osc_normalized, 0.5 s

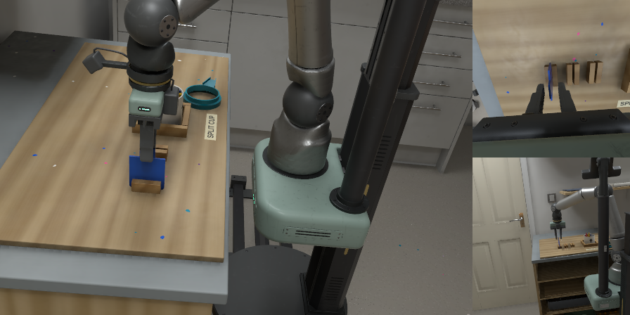R 361 330 95, 0 0 -100, 1 -100 0, 24. Camera 267 1041 569, -6 -83 -55, -99 0 12

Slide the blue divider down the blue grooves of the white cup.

[0.000, -0.001, 0.001, 0.000, 0.000, 0.000, 1.00]
